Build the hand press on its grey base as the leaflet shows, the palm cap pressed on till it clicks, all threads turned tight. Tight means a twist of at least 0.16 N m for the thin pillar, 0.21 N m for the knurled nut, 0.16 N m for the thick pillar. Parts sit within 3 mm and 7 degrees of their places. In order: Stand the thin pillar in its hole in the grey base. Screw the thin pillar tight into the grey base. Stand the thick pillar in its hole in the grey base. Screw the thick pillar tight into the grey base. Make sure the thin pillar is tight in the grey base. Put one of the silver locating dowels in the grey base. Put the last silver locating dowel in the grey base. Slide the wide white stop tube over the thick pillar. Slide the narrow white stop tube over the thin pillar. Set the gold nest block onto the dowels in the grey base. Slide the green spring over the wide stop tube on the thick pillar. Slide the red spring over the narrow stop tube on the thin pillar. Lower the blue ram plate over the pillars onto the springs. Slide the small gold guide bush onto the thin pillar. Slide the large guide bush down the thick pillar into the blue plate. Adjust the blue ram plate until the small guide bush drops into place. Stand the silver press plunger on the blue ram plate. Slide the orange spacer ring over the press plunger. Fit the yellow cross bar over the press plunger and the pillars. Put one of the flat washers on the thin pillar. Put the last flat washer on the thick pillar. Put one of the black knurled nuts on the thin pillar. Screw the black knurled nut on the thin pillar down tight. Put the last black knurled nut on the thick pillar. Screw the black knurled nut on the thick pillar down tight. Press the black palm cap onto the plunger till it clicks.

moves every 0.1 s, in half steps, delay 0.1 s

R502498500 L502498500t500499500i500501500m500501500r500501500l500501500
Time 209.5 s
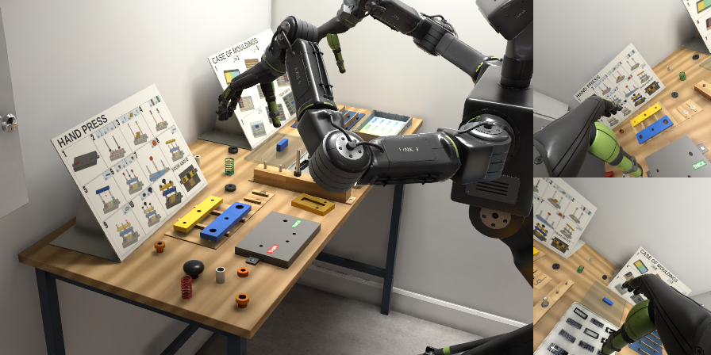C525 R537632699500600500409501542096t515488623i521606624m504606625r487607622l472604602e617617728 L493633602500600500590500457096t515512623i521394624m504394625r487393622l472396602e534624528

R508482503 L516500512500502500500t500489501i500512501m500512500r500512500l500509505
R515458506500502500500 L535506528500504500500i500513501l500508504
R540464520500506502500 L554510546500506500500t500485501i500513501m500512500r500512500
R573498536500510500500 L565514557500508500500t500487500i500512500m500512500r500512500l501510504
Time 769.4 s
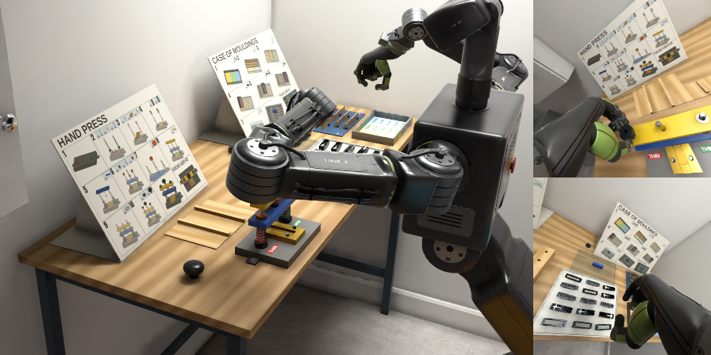C525 R572648702500600500429500570015t517526606i517568608m507544574r490540566l479539560e659633693 L500665582499600501598501482021t515473624i524436625m506438625r490457556l478458551e498619505

L503500496
L500500496
L497500495
L496500497
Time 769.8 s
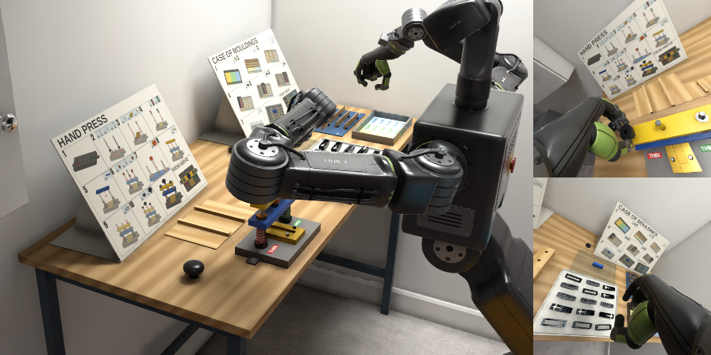C525 R572648702500600500429500570015t517526606i517568608m507544574r490540566l479539560e659633693 L500665582499600502598501482021t515473624i524435625m506438626r490457556l478458551e498619505

L497500499
L498498501
L501500502
L500504500
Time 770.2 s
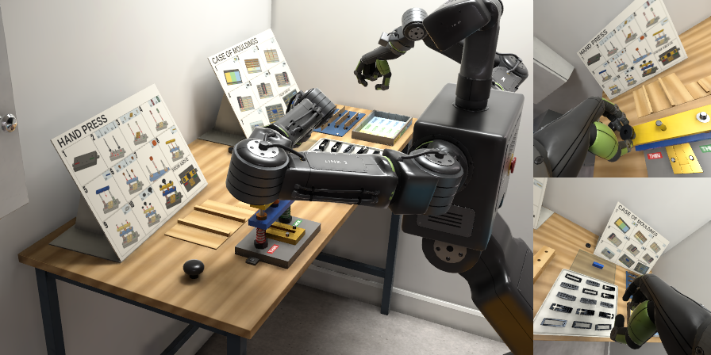C525 R572648702500600500429500570015t517526606i517568608m507544574r490540566l479539560e659633693 L500665582499600501598501482022t515474624i524436625m506438626r490457556l478458551e498619505

L499508498t503482495
L499510498
L499512498
L499510498
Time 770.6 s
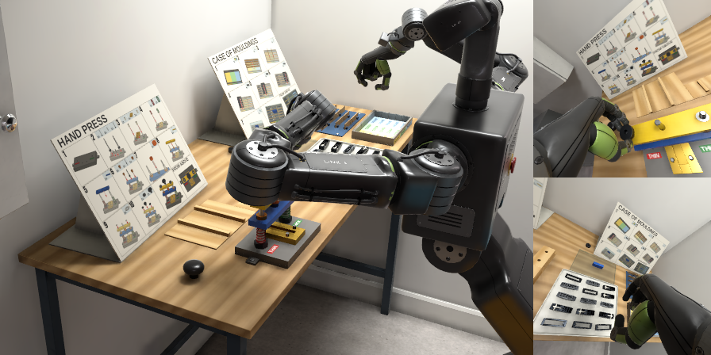C525 R572648702500600500429500570015t517526606i517568608m507544574r490540566l479539560e659633693 L500667582499600502598501482022t515474624i524436625m506438626r490457556l478458551e497620505

L499506498
L499498498
hold
hold
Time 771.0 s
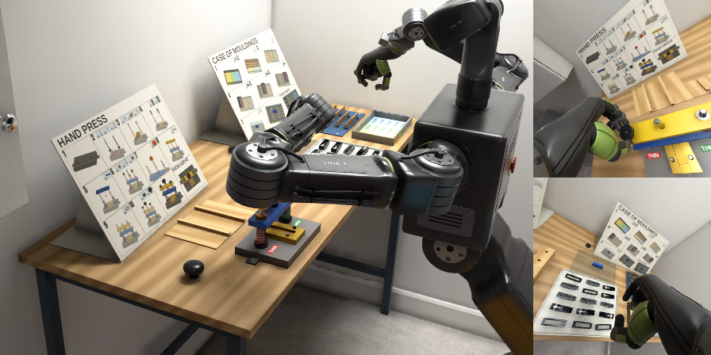C525 R572648702500600500429500570015t517526606i517568608m507544574r490540566l479539560e659633693 L500667582499600502598501482021t515474624i524436625m506438626r490457556l478458551e497620505

hold
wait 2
L501500502499546498500t503479494i499510497m499509496
L502502504496590497500t503477493i499511497m499510496
L501500502499604498500m500510495
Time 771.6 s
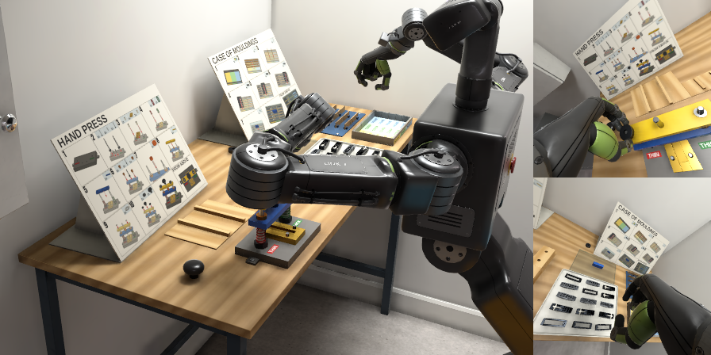C525 R572648702500600500429500570015t517526606i517568608m507544574r490540566l479539560e659633693 L500668582500600501592500461021t515473624i524436625m505439625r490457556l478458551e500623496

L503500501500600500500i498511496e534522420
L503500501503594501500
L502500499502590499500
L504500498502586499500
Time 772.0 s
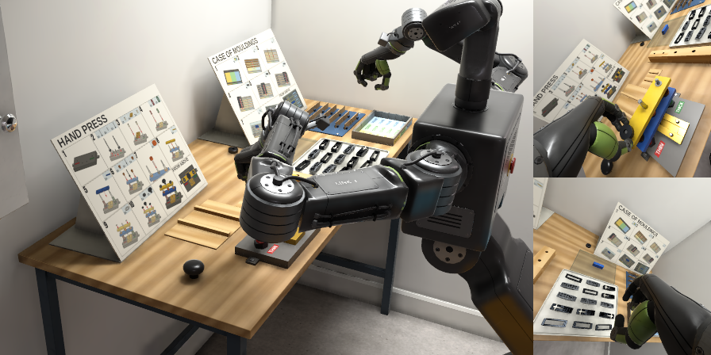C525 R572648702500600500429500570015t517526606i517568608m507544574r490540566l479539560e659633693 L500668583500600500544500410021t515473624i524436625m506439625r490457556l478458551e506627484

L504500498500584500500e500506500
L504500498500586500500
L503500496500592500500
L503500496500602500500
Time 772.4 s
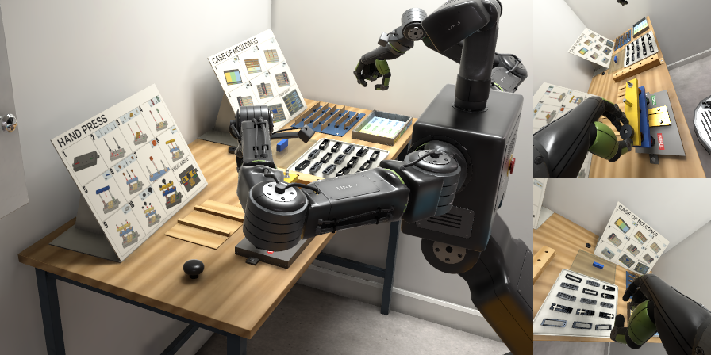C525 R572648702500600500429500570015t517526606i517568608m507544574r490540566l479539560e659633694 L500668583500600500483500401021t516473624i524435625m506438625r490457556l478458551e504629487

L503500496500610500500
L502500495500614500500e464510583
L502500495501614502500
L501500493501614502500
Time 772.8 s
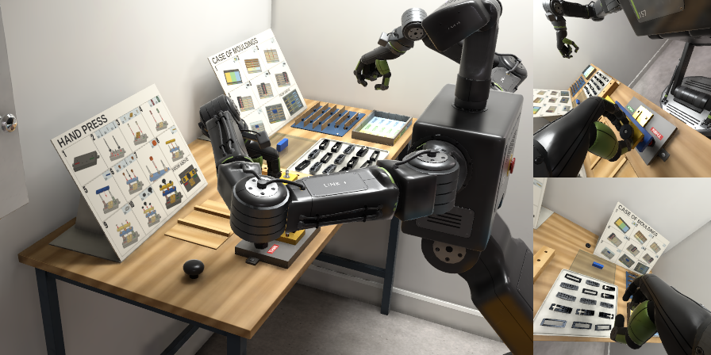C525 R572648703500600500429500570015t517526606i517568608m507544574r490540566l479539560e659633693 L500668583500600500417501444021t516472624i524435625m506438625r490457556l478458551e497632504

Re500500500 L499500494501616502500e482490599
L499500494499616503500e489454591
L497500495499614503500e499418584
L497500495499614503500e510402575
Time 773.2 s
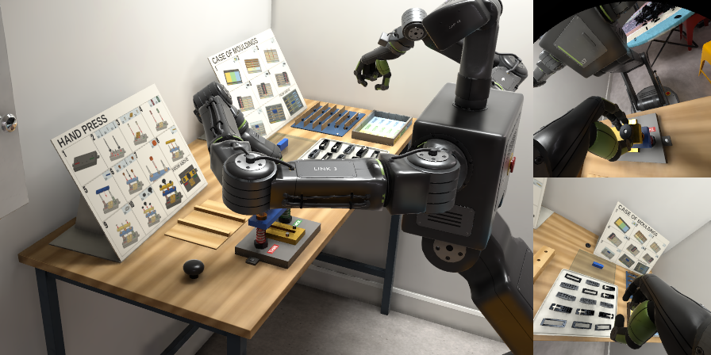C525 R572648702500600500429500570015t517526606i517568608m507544574r490540566l479539560e659632693 L500668583501600502403500525021t515472624i524435625m506438625r490457556l478458551e494624523

L496500495499606503500e520402566
L495500494499566503500e517434541
L495500494499524503500
hold
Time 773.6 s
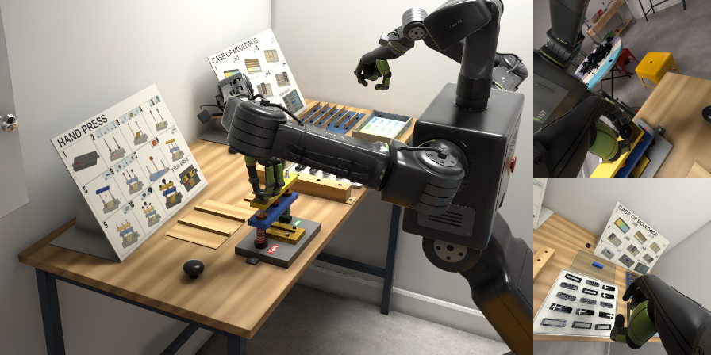C525 R572648702500600500429500570015t517526606i517568608m507544574r490540566l479539560e658633694 L501668583501600501435500576021t515472624i524435625m506438625r490457556l478458551e497611532

hold
hold
L494500496
hold
L494500496500496504500t503484495i499510497m500509497
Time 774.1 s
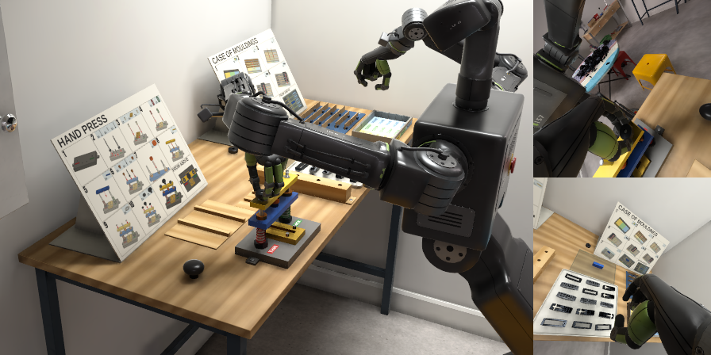C525 R572648702500600500429500570015t517526606i517568608m507544574r490540566l479539560e658633694 L501668583502600500436501577021t515472624i524435625m506438625r490457556l478458551e497611532

L494496496500486504500t501494499i500503499m500503499e505484496
L493490494500470504500t500501500i500499500m500499500e507472492
L493486494500438504500t500503500i500497500m500497500e504478471
L494484496502406504500t501505500i499495500m500496499
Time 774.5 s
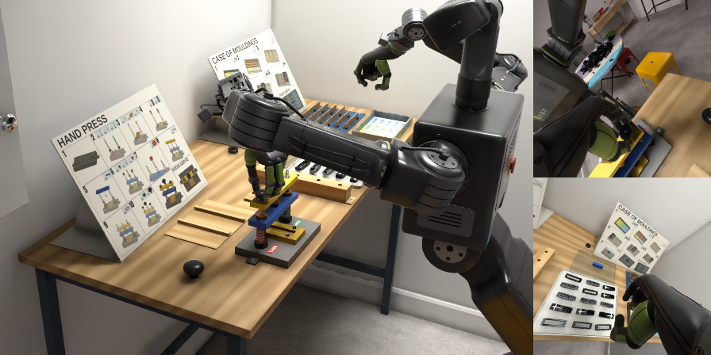C525 R572648702500600500429500570015t517526606i517568608m507544574r490540566l479539560e659632694 L500667583500600500425500566025t514474624i524434625m506435626r490457556l478458551e498607530

L496490497504388503500t501505500i499493500m500493499r500502504l500502504
L498494496503386501500i500496500m500493499r500501504l500501503
L501496497503386501500t500501500i500499500m500496500r500502507l501502506e513496406
L501496497503384501500m501500500r500500504l501501503
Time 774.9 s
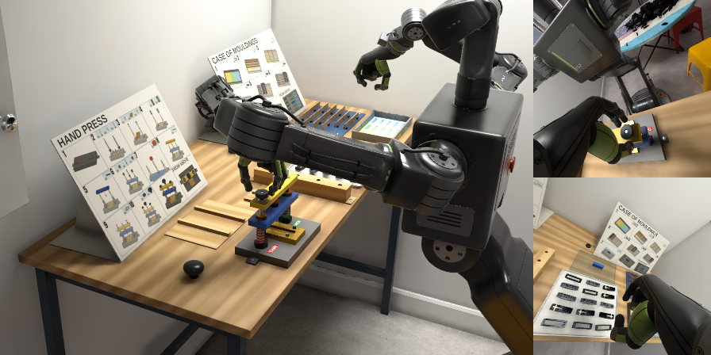C525 R571648702500600500429500570015t517526606i517568608m507544574r490540566l479539560e659633693 L499666582499600499400499494036t515478624i524427625m506427625r490458559l478460554e499608513

L503498496504384500500r500500504l500500502
L501498497504386500500r500500502l500500502
L501498497504388500500r500500502l501501502e542480414
L502496499504392500500l501501503
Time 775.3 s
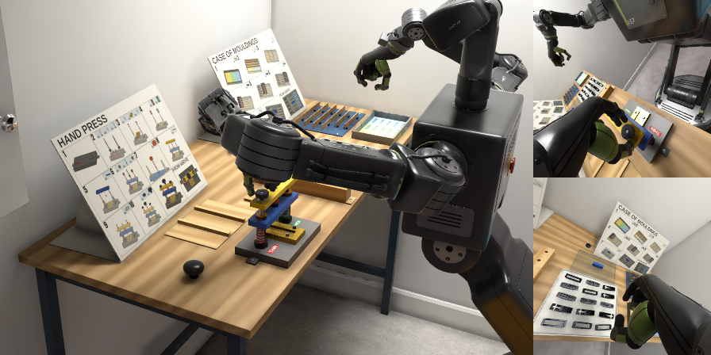C525 R572648702500600500429500570015t517526606i517568608m507544574r490540566l479539560e659633693 L500666582498600499437498422035t515478624i524428625m507428625r490459564l478460557e505606493

L502496499504400500500r500501501e540472448
L502496499504412500500r500501501
L502496499504424500500r500501501e526470481
L502496499503434501500e515484491
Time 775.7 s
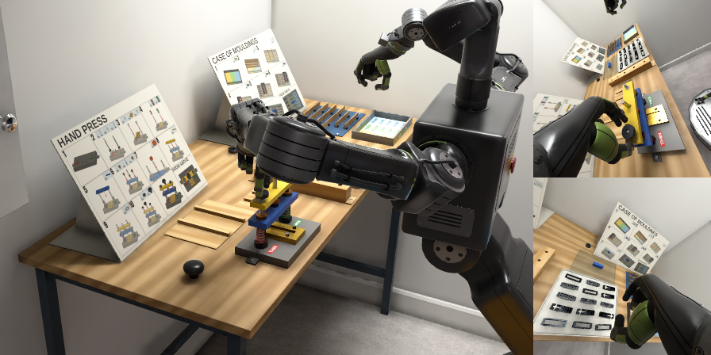C525 R572648702500600500429500570015t517526606i517568608m507544574r490540566l479539560e659632693 L500666582498600499501499400035t515478624i524428625m507428625r490460565l479461560e513599485

L502498499502442499500e504498498
L500498500502446499500e496508500
L500500500502444499500e491504509
L500500500503440501500
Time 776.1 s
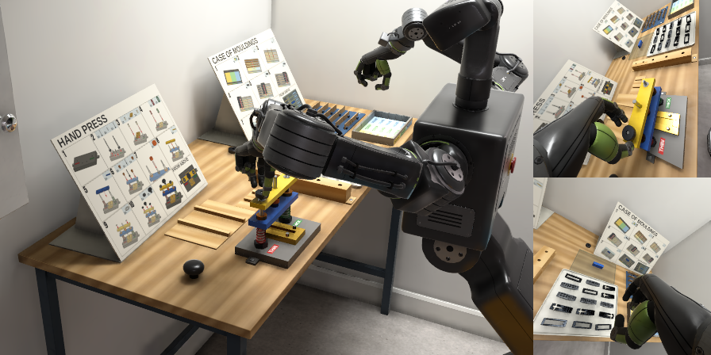C525 R572648702500600500429500570015t517526606i517568608m507544574r490540566l479539560e659633693 L500665582499600500543500410035t515478624i524428625m507428625r490460566l479461560e512599486

L500498500501432502500
L500498500502420499500
L500498500502406499500
L500500500502394499500e491446612
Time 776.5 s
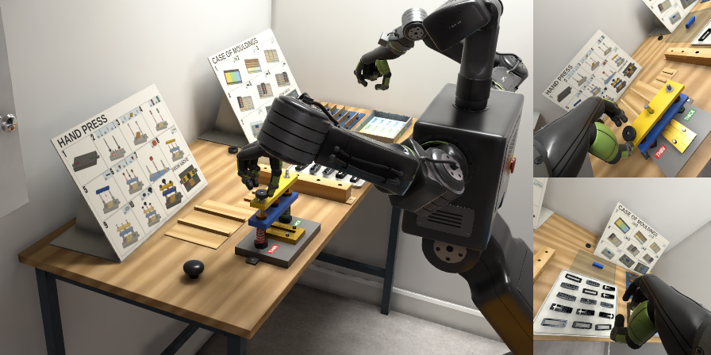C525 R572648702500600500429500570015t517526606i517568608m507544574r490540566l479539560e659633693 L500665582499600500583501444035t515478624i524428625m507428625r490460566l479461560e510592498

L500500500502388499500
L499500498502388499500e503462624
L499510498502388499500
L499518498500394500500
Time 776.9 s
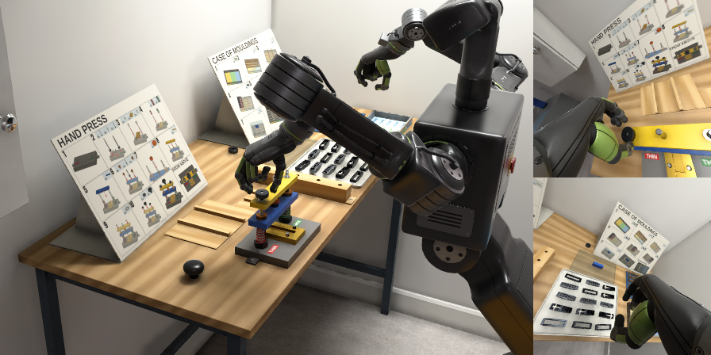C525 R572648702500600500429500570015t517526606i517568608m507544574r490540566l479539560e659633693 L500666583498600501598501522035t515478624i524428625m507428625r490460566l479461560e510584523

L501516497499434498500
L501506497499476498500
hold
L500498496500500500500
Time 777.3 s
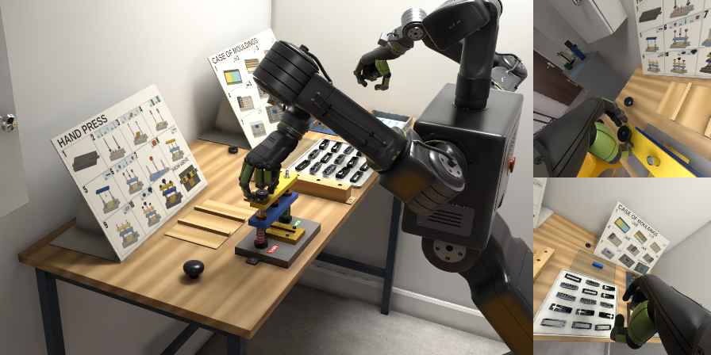C525 R572648702500600500429500570015t517526606i517568608m507544574r490540566l479539560e659633694 L500668583499600500581501558035t515478624i524428625m507428625r490460566l479461560e509586530

hold
hold
L504496498501502497500t500495500i500505500m500505500
L506496499
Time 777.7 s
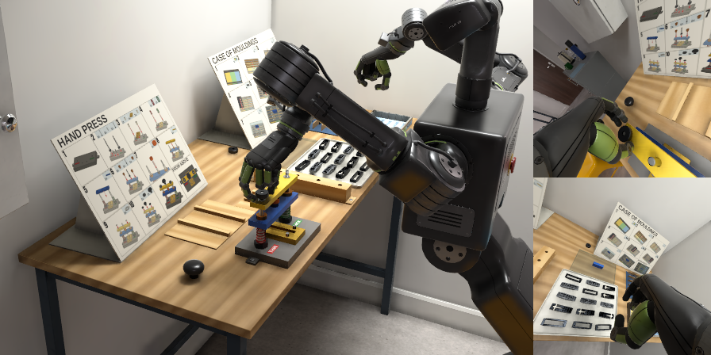C525 R572648702500600500429500570015t517526606i517568608m507544574r490540566l479539560e659633693 L500668582499600500582501558035t515478624i524428625m507428625r490460566l479461560e509586530

L505498497501504497500t500495500i500505500m500505500e504494498
L503498496500508500500t500496500i500505500m500505500
L501498497500514500500t500496500i499500500m500505500
L501500497500526500500t500496499i499502499m499502499
